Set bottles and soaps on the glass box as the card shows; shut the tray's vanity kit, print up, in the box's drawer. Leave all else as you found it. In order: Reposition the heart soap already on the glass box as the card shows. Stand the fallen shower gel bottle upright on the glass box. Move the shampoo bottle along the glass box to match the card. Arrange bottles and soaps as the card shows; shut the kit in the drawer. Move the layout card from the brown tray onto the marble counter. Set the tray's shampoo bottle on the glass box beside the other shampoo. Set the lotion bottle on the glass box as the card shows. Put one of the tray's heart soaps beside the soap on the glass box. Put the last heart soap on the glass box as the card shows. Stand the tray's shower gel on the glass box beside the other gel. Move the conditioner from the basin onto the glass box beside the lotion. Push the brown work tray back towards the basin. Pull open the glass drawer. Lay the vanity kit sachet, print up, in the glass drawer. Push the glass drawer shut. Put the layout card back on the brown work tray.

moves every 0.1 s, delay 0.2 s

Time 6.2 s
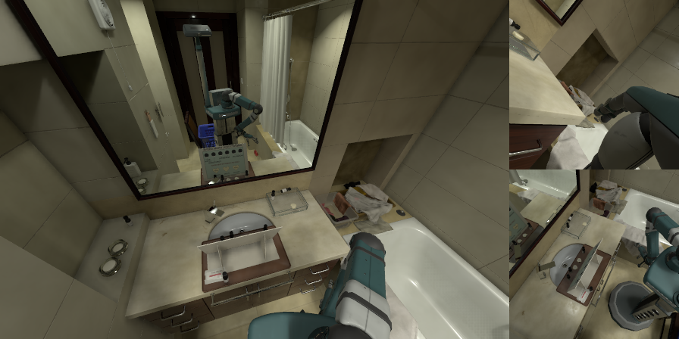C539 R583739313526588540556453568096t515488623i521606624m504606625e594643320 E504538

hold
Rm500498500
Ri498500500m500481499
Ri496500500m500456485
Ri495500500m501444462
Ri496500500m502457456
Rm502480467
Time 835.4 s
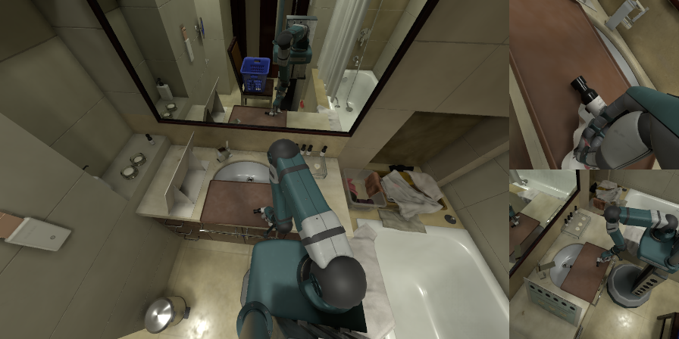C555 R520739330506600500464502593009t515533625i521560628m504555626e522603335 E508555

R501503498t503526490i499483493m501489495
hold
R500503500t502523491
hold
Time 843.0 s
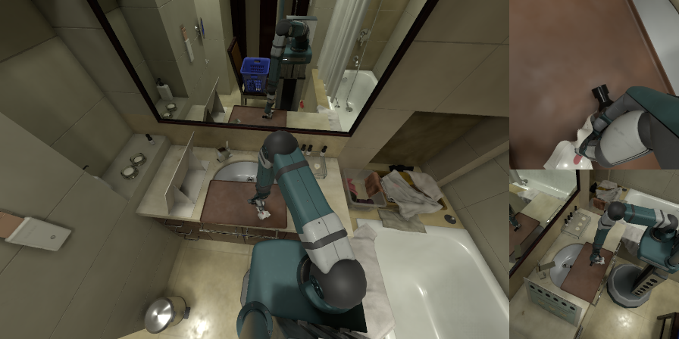C555 R509737342520582446471557577000t520539625i520555626m504542623e517591331 E508555

R502506498497508499500
R502507498497509499500
R502507498497510499500
R502506498497510499500
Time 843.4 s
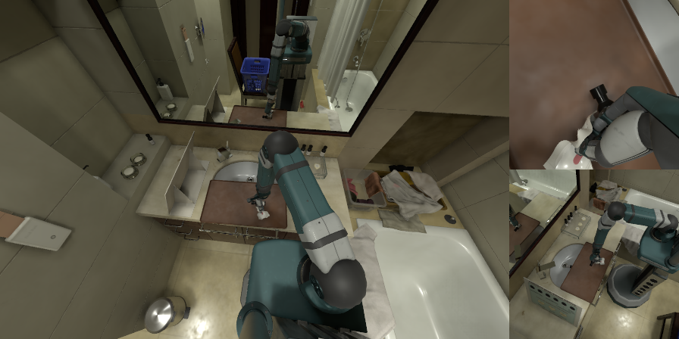C555 R509737342515582445478557579000t520539625i520555626m504542623e518591331 E508555

R503506498497509499500
R502506499497509499500
R502506499497509499500
R502506499497509499500
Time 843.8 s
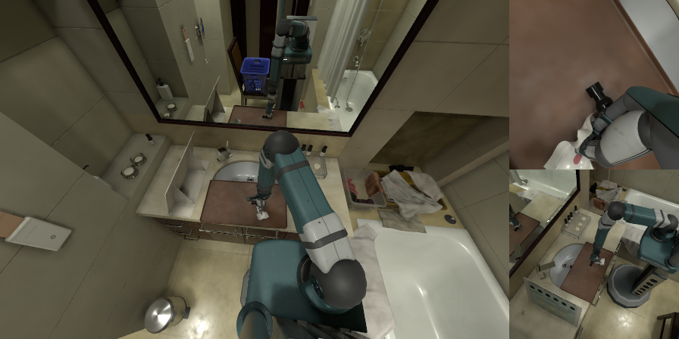C555 R508737342508582443488557581000t520539625i520555626m504541623e518591331 E508555

R502506499497510499500
R501506499498510499500
R501506499498509499500
R501506500497509499500
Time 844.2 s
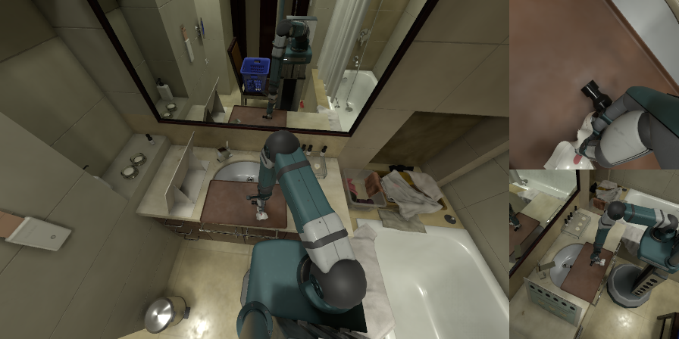C555 R508737342500582442498558582000t520539625i520555626m504541623e518592331 E508555

R502506500497509499500
R501505501498508500500
hold
R501505501498502499500
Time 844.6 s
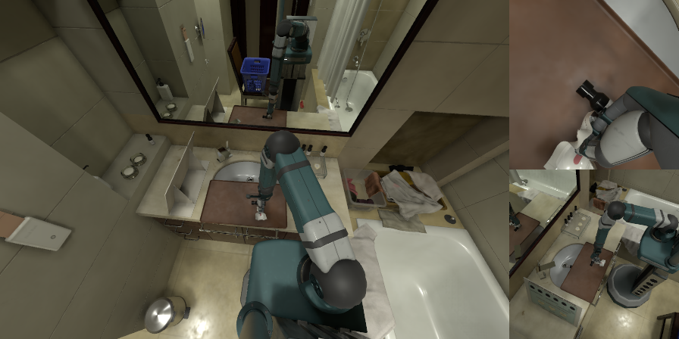C555 R508738341492581442508558581000t520539625i520555626m504541623e519592332 E508555

R502506500
hold
hold
R501505501
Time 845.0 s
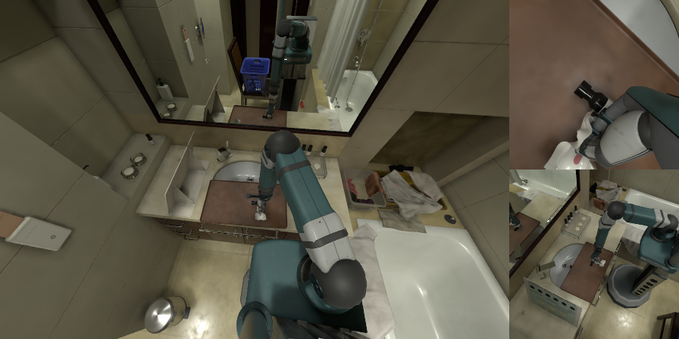C555 R508738341492582443509558581000t520539625i520555626m504541623e519592332 E508555

hold
hold
hold
hold
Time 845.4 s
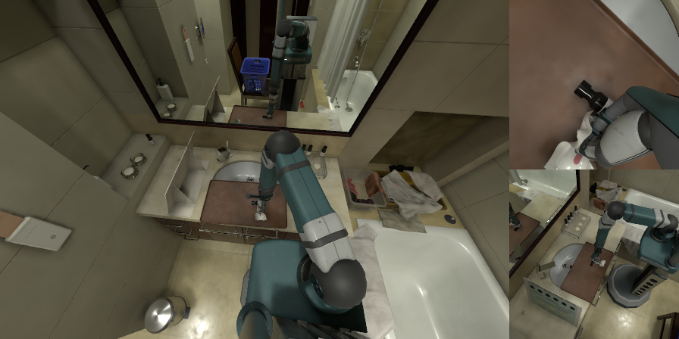C555 R508738341492582443509558581000t520539625i520555626m504541623e519592332 E508555

hold
hold
hold
hold
